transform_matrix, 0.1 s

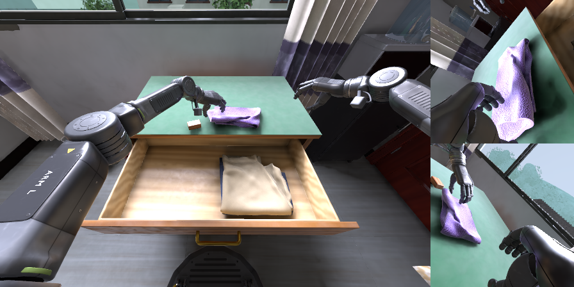R 684 -364 289, 35 22 -91, 64 66 40, 54, tips 15 13 124, 21 81 125, 4 81 125, -13 82 121, -27 84 110. L 744 5 193, 32 -4 -95, -33 93 -15, 68, tips 15 -6 124, 21 -88 125, 4 -88 125, -13 -89 121, -28 -90 109. Base. Head 0 39. Camera 172 -2 630, 65 0 -76, 0 -100 0
right matrix: -0.685 0.641 0.347 0.684 0.723 0.656 0.216 -0.364 -0.089 0.399 -0.913 0.289; gripper: 0.054; thumb: 0.015 0.013 0.124; index: 0.021 0.081 0.125; middle: 0.004 0.081 0.125; ring: -0.013 0.082 0.121; little: -0.027 0.084 0.110
left matrix: -0.887 -0.332 0.320 0.744 -0.362 0.931 -0.038 0.005 -0.285 -0.150 -0.947 0.193; gripper: 0.068; thumb: 0.015 -0.006 0.124; index: 0.021 -0.088 0.125; middle: 0.004 -0.088 0.125; ring: -0.013 -0.089 0.121; little: -0.028 -0.090 0.109
base: 0.000 0.000 0.000
head: 0.000 0.680

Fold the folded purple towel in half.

right matrix: -0.685 0.640 0.347 0.684 0.723 0.657 0.216 -0.364 -0.089 0.398 -0.913 0.289; ring: -0.013 0.081 0.121; little: -0.027 0.083 0.110
left matrix: -0.887 -0.332 0.320 0.743 -0.363 0.931 -0.038 0.005 -0.285 -0.150 -0.947 0.189; little: -0.028 -0.091 0.109
